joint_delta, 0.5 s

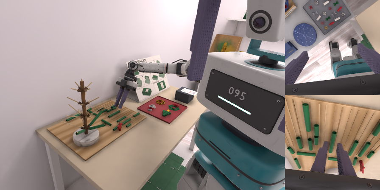R joints 120 126 -118 87 -79 73 -68, 262 -622 59, 44 24 -87, -48 88 0, 22. L joints 158 22 -118 82 150 -104 52, 352 121 502, 0 0 -100, 0 -100 0, 128. Torso joints 376. Base. Camera 544 249 581, -41 -80 -43, -91 42 8

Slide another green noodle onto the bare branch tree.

R511498458484503469483500 B500500500
